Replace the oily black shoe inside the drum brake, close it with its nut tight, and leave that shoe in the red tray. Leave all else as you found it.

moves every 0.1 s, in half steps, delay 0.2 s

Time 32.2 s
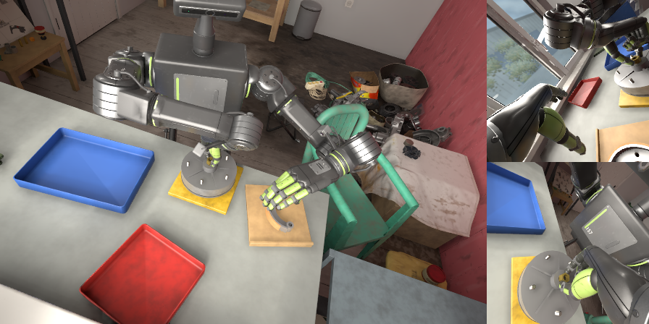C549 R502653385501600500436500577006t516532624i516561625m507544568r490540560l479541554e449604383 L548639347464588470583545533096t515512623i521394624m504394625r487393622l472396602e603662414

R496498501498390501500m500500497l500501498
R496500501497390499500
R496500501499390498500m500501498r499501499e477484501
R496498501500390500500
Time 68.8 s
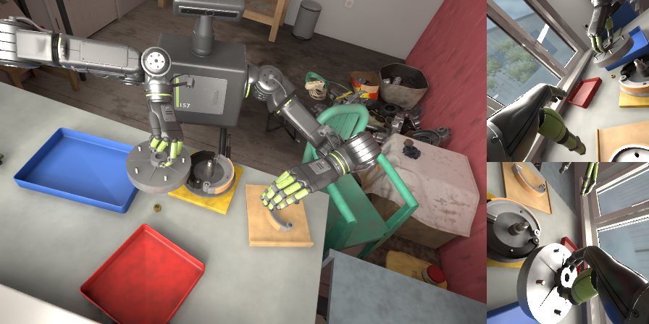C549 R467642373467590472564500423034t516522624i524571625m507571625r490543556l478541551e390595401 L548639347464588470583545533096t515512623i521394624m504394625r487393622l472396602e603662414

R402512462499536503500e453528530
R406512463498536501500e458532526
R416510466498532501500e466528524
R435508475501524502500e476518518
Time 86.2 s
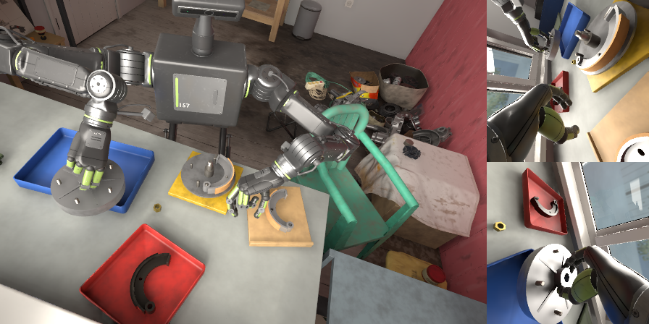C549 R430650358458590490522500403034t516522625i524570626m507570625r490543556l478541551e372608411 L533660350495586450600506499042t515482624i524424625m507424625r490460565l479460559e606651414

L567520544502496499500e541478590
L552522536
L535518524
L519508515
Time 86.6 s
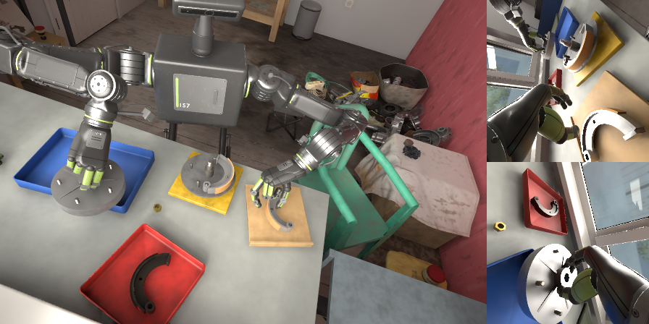C549 R430650358457590490522500403034t516522625i524570626m507570625r490543556l478541551e372608411 L548664360496586450600506502042t515482624i524424625m507424625r490460565l479460559e617647434

hold
hold
hold
hold
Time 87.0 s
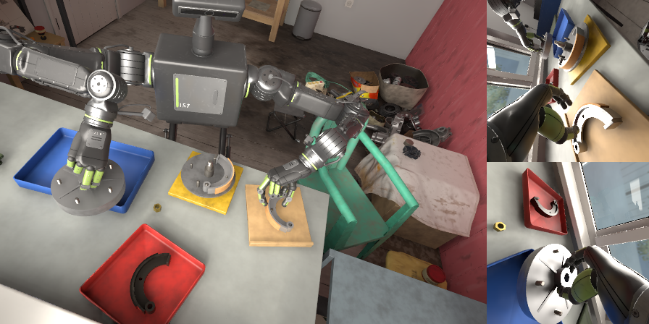C549 R430650358457590490522500403034t516522625i524570626m507570625r490543556l478541551e372608411 L551666362496586450600506502042t515482624i524424625m507424625r490460565l479460559e619645441

L501506502500498500500
L499514503
L499522503500498500500
L499528503
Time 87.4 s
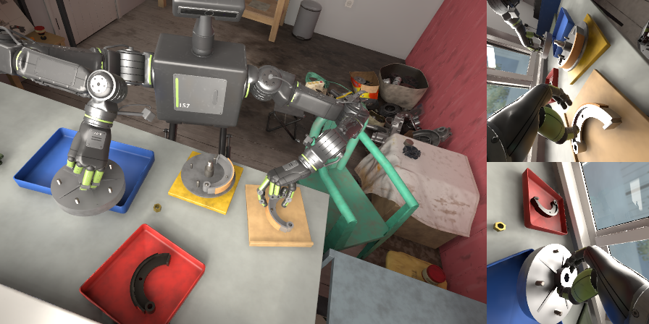C549 R430650358457590490522500403034t516522625i524570626m507570625r490543556l478541551e372608411 L552667362496587450600506503042t515482624i524424625m507424625r490460565l479460559e619645441

L499528503500498500500
Rt500528491i499486496 L499524503
L499516503
L501510502
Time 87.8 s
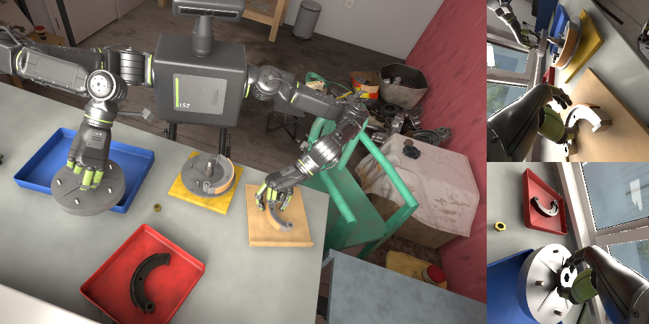C549 R430650358457590490522500403034t516522625i524570626m507570625r490543556l478541551e372608411 L551673362497587450600506504042t515482624i524424625m507424625r490460565l479460559e620646443

hold
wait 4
L498498501i500501500
hold
hold
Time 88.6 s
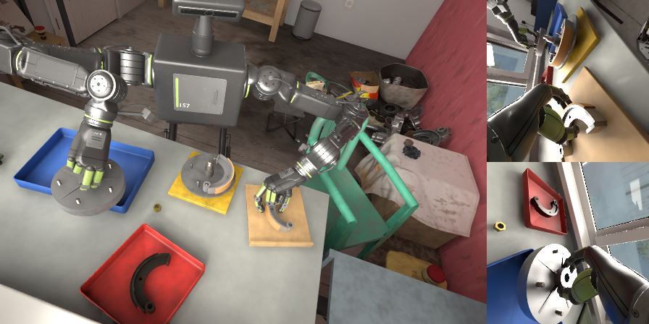C549 R430650358457590490522500403033t515522625i525570625m507571625r490543556l478541551e372608411 L551675362497587450600506504042t515482624i523424625m507424625r490460565l479460559e620646443

hold
Rt502528491 Lt500495500i500504500m500504500
hold
Li500504500m500504500
Lt500496500i500504500m500504500
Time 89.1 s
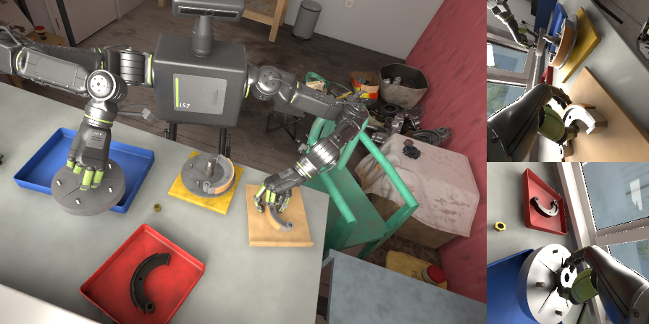C549 R430650358457590490522500403033t515522625i525570625m507571625r490543556l478541551e372608411 L551675362497587450600506504038t515480624i523427625m507426625r490460565l479460559e620646443

Lt500496500i500504500m500504500
Li500504500m500504500
Lt499496500i500505500m500504500
Lt499501500i500505500m500504500
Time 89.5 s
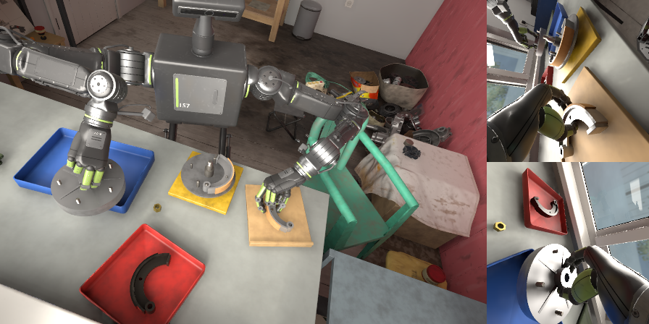C549 R430650358457590490522500403033t515522625i525570625m507571625r490543556l478541551e372608411 L551675362497587450600506504029t516475624i523431625m507431625r490460565l479460559e620646443

Li500505500m499500500
Lt500498500i500501500m499500500
Rt503528491i497486496 Lt501486497i500504499m499504499r500499499l500500499
Lt502476493i499509497m500510496r500500497l500500497
Lt503470489i499514495m500514494
Lt502473490i498515495r500500497
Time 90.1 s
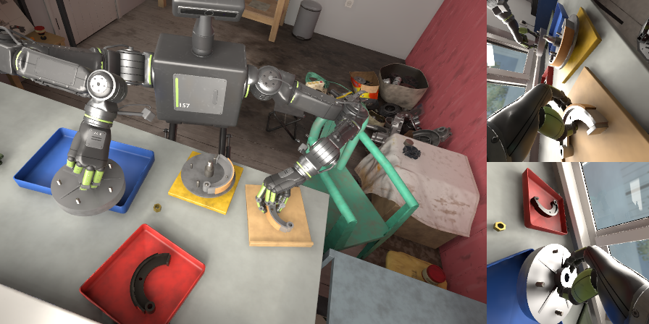C549 R430650358457590490522500403033t515522625i525570625m507571625r490543556l478541551e372608411 L551675362497587450600506504026t515474625i523434626m506433625r490460565l479460559e620646443

L501498502t502476492i499514496m499513495r500500497l501499498
L501494502t502473490i498515495m499515494l501499498
L501484502t502476492i499513496m499513495r500500497l501499498
L500472500t501481494i498510497m500510496l500500498
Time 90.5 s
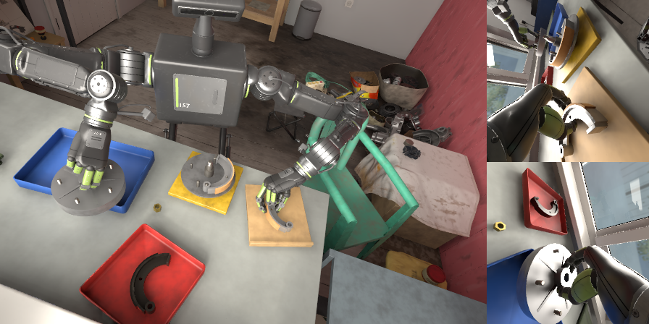C549 R430650358457590490522500403033t516522625i524570625m507570625r490543556l478541551e372608411 L551675362497587450600506504023t515472624i524434625m506434625r490460561l479460556e620646443

L499460503r500499497l500500498
L499450503l500500498
L499452503t502477493i499512497m499511496l500499498
L499464503t502475491i499513496m499512495r499499499
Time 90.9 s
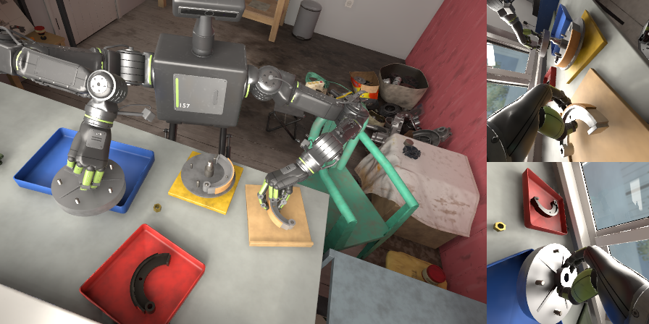C549 R430650358457590490522500403033t516522625i524570625m507570625r490543556l478541551e372608411 L551669362497587450600506504023t516472624i523434625m507434625r490460558l479459553e619646442

L501478502t502472490i499514496m499514495
L501488502r500499499
Lr500498499
hold
